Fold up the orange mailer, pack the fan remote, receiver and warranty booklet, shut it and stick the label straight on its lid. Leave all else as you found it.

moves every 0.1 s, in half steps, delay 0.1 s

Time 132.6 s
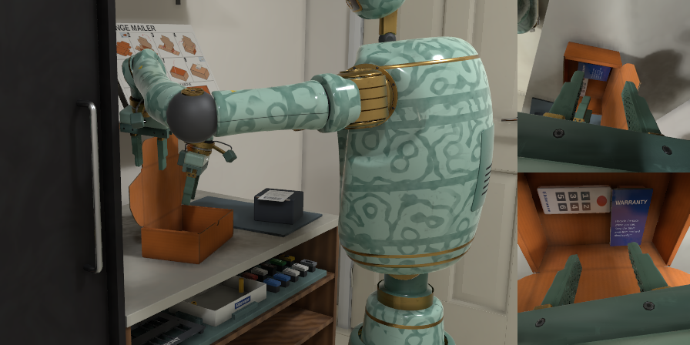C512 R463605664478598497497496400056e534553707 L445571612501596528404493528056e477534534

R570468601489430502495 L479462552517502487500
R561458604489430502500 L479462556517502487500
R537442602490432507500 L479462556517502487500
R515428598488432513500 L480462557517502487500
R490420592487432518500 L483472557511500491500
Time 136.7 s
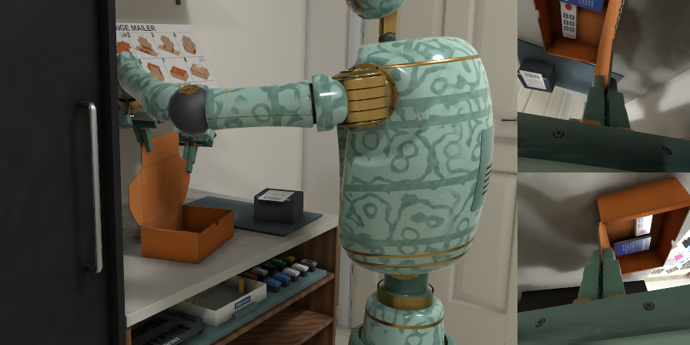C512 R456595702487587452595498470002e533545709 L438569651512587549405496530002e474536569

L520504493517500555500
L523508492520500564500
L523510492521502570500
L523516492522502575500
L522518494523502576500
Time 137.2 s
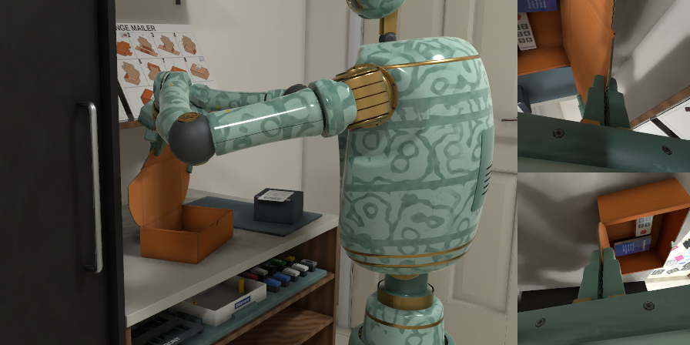C512 R456595702486587453595499470002e533545709 L444571648462567564426436522003e477550544

L518520496523502576500
L517522497523502574500
L513522499523500571500e569608481
L510520500521500570500e586620494
L507518500520500564500e592610503
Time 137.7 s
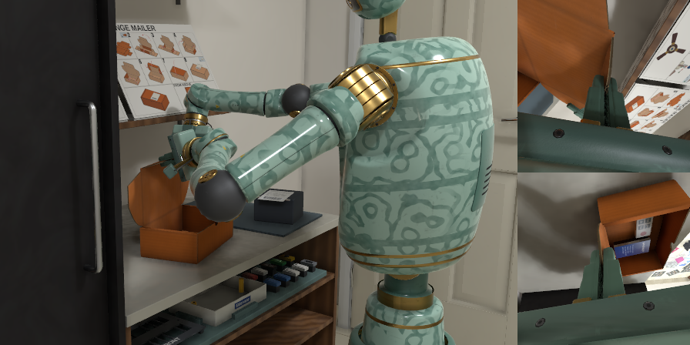C512 R456595703487588454595498470002e533545709 L447576647435522573475403507003e488570536

L504518501518500557500e593596516
L503514502515500548500e590584529
L500514503513498537500e589574538
L500510503e556544528
L500500500499498494500e500500503
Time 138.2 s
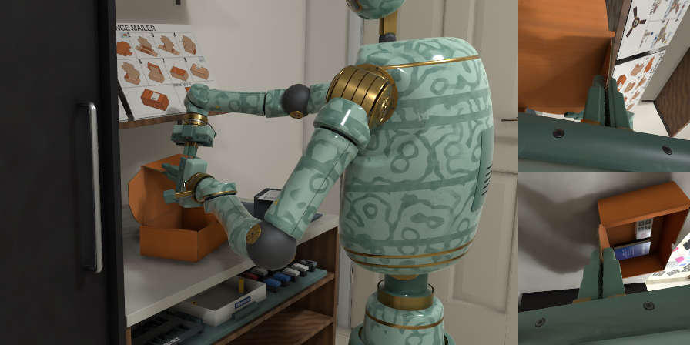C512 R456595703487588454595498469002e533545709 L448580647434483574518402494003e511593540

L500490500492498474500
L497486500488500462500
L496484502487500453528
L494484498485500449500
L490482490484500447534
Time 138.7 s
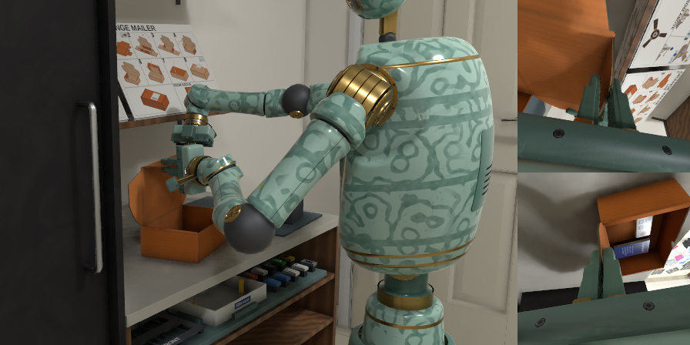C512 R456595702487587453595498469002e533545709 L448577647433510573489401503026e501585537

L482482467481500441500e434410479
L477476444478500435500
L471484434477500434500
L469494438478500432500
L469504448477500429500
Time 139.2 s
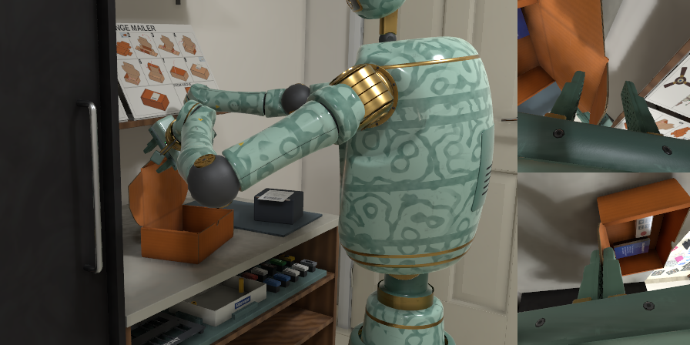C512 R456595702487587453595498469002e533545709 L442573636451556567439423519045e486562532

L469510458477500429500
L473512463478500432500
L474510464478500432500
L478510469480500436500
L480512476482500440500
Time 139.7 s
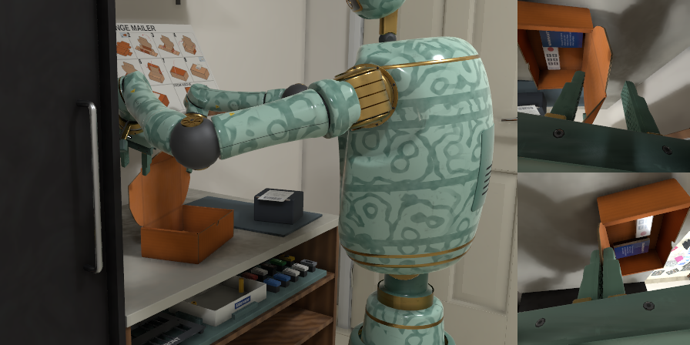C512 R456595702487587453595498469002e533545709 L434576625496585553407478529045e478547537

L485526494487500461500
L487538511495500484500
L493534512
L496516505
hold
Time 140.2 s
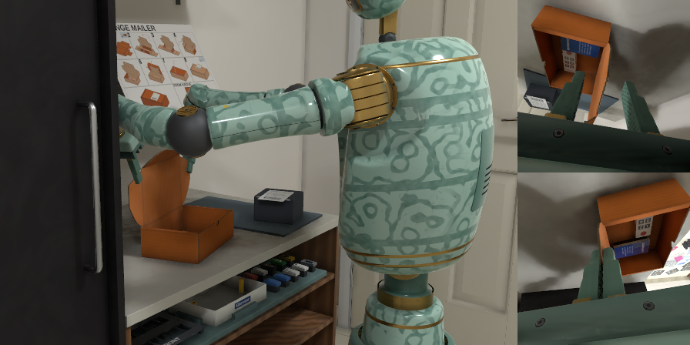C512 R456595702487587453595498470002e533545709 L430583625517587547405502530045e474544552

hold
L504514508
L507528515
L507540520500502500500
L506540522
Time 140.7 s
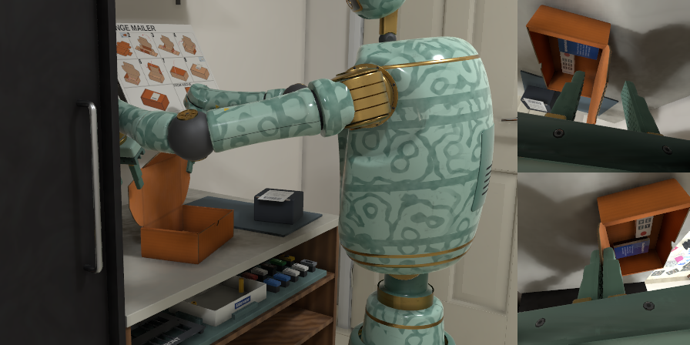C512 R456595702487587453595498470002e533545709 L431587627517587547405502530045e475546553

L507536520
L505524514502500501460
L502512507502502501460
L503504502500500500460
hold
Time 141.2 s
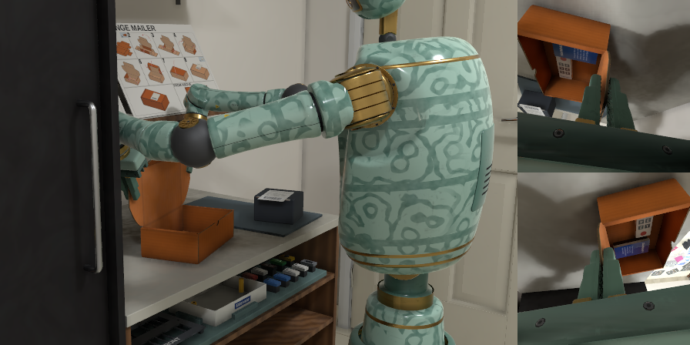C512 R456595702487587453595498470002e533545709 L431594631517586547405502531002e476550557

L503498500499500502500
hold
hold
R504498498499510502500 L506500499499490502500
R508498496499520502500 L508500499500480503500
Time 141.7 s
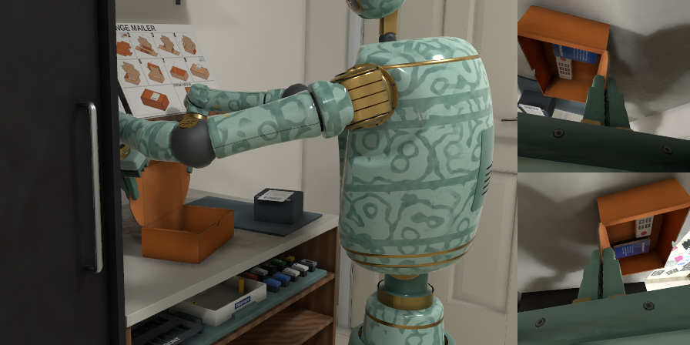C512 R456595702487587453595498469002e533545709 L432594631517587547405502531002e476550557

R515498493498534503500 L517500497500468503500
R519498491499544504500 L521498498500456503500
R522498487499554504500 L526500499502444504500
R525500483499562504500 L527500500504436505500
R525500479498568506500 L530500502504432505500
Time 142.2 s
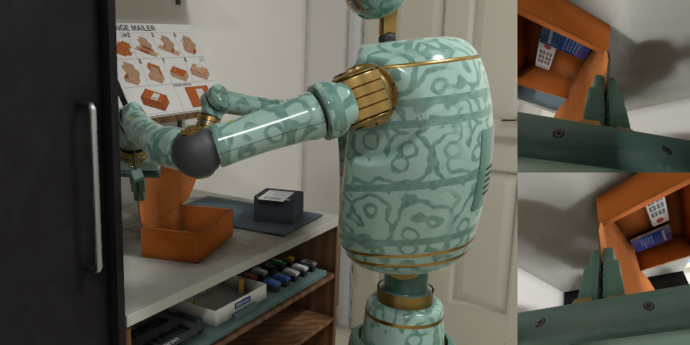C512 R460595700467587463577501436002e548555723 L436594631495586550400498493002e478552544

R523500475498572506500 L531500505504430505500
R520500473498574506500 L530500510504426505500
R517502470498574506500 L527500514505424504500
R512502469497574508500 L524500518505424504500
R508504469495574506500 L522500521505424504500
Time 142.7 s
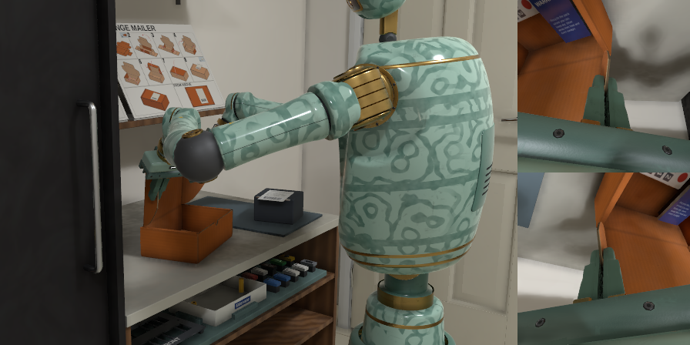C512 R465595694446584492520503402002e559560730 L444595633461583539426497433002e479553540

R502502470495570506500 L516500522506430505500
R500502473498564506500 L512500521506436505500
R498502476498554506500 L509500519505444504500
R499502482498540506500 L507498515505458504500e498502553
R504506488502522511500 L510502507505480511500
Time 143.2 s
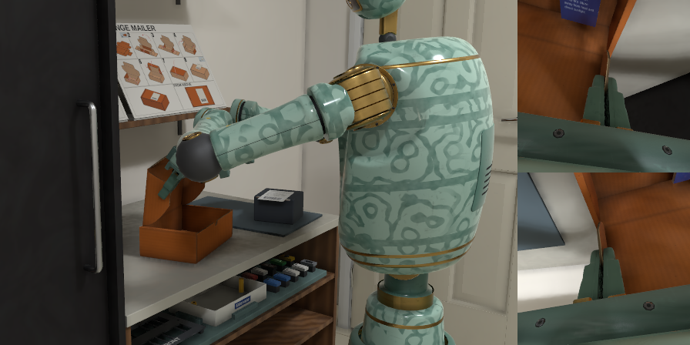C512 R466596687445581520463498407002e552565721 L448596638443581515476501403002e478557557

R512512494507504518500 L514508498506498519500
R521518495513496527500 L520516493508504530500
R524524495516496536500 L523520492509504539500
R524530495518496540500 L524524490511504543500
R524534495519494541500 L524528490511504545500e522540487
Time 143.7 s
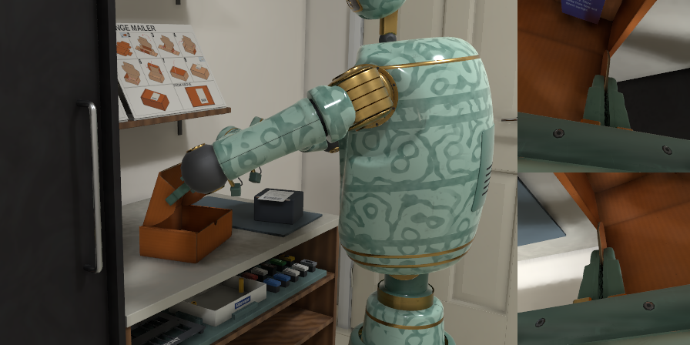C512 R470600685428563528460495408002e558571721 L452600637425564520478504403002e480562556

R522534497519496541500 L520528493511504545500e520536493
R520534497519496539500 L516526495511504543500e521536498
R514534498518496536500 L514526495509504539500e522534501
R511528498516496529500 L511522495507504535500e519528504
R507518498510498517500 L508512499505502521500e511516505
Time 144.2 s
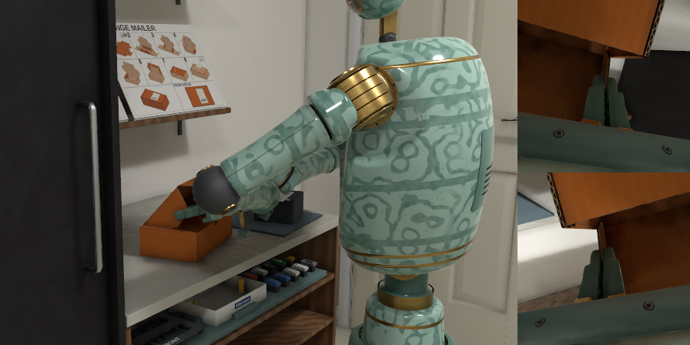C512 R474608684410529531466496406002e570579722 L456608635408530527473504404002e486572554

hold
hold
hold
R500502500503500500518
hold
hold
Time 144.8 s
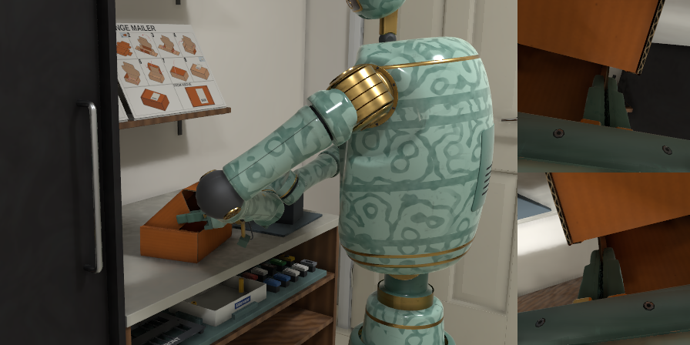C512 R475609684408523531467496406004e571581721 L457609635407524528472504404002e487574554

L498498499
R512496497
R533490489
R547488483
R550488482
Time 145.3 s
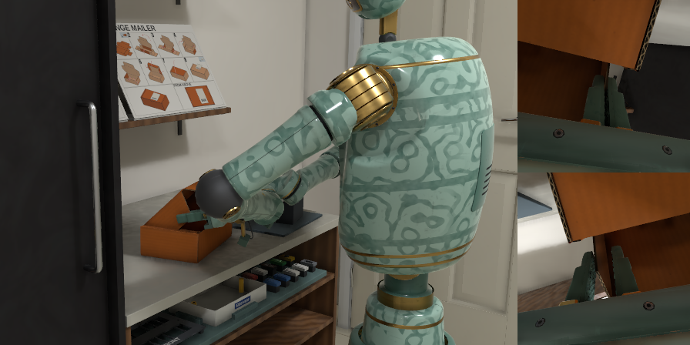C512 R479608682408524532467497406020e575582721 L457609635407525528472504404002e487574554

R545488493e524502508
R536490512
R530490534501500498537
R527484552501498496500
R521470550506488482500
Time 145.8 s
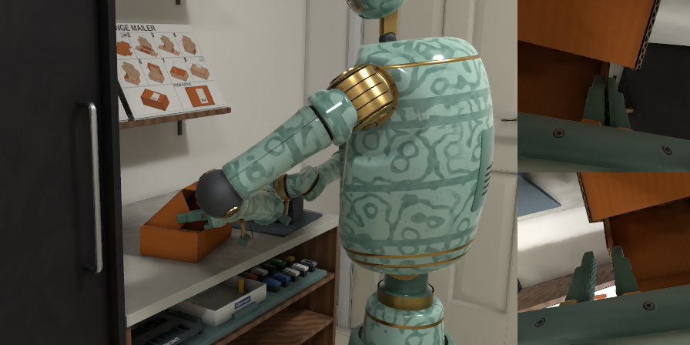C512 R489606684408524532467497406025e581581725 L457609635407525528472504404002e487573554

R512456534512472459500e507402572
R507444515517460443500
R505438504519456437500
R504438495519454437500
R501446486517454436500
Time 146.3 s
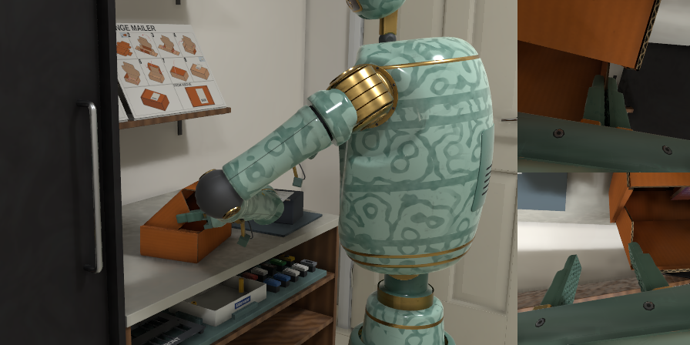C512 R492595692417554513494516401057e583557741 L457609635407525528472504404002e487574554

R488456466512450442500
R469460438504440451500
R453470411492434460500
R445482398488436466500
R445492393486438468500
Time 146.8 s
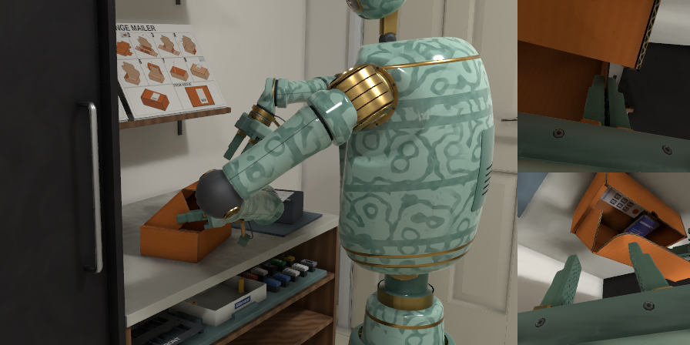C512 R487584680450585485550514415057e565538740 L457609635407524528472504404002e487574554

R443496392488436466500
R445494398488440469500
R451494405488444472500
R462498420489454477500
R472506443492466484500
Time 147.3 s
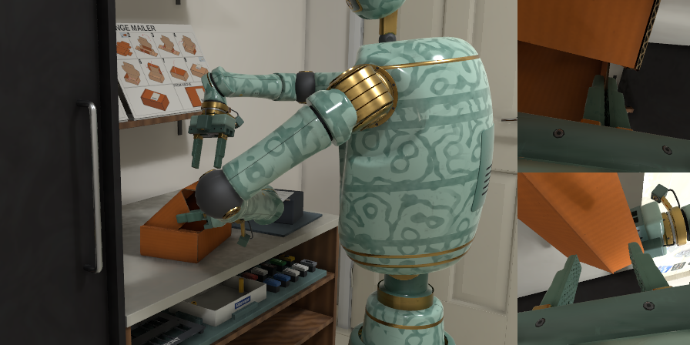C512 R472582653493591459587486454057e536536716 L457609635407525528472504404002e487574554

R484510468496480492500
R494508488500492497500
hold
hold
hold
